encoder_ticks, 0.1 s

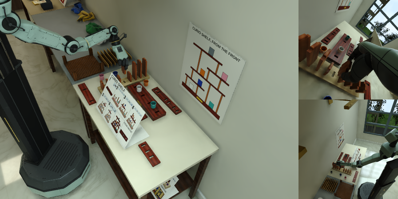R joints -63 41 49 -36 -99 102, 476 501 964, 0 0 -100, 74 -67 0, 32, tips 19 21 148, 19 90 150, 8 54 76, -14 51 68. Torso joints 793. Base. Camera 1058 -843 2111, -18 67 -72, 95 30 4
1333,2519,2608,1637,918,3204,32,19,21,148,19,90,150,8,54,76,-14,51,68,793,0,0,2048

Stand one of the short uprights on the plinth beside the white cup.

1333,2513,2619,1635,921,3191,17,21,43,144,22,69,146,8,54,76,-14,51,68,793,0,0,2048
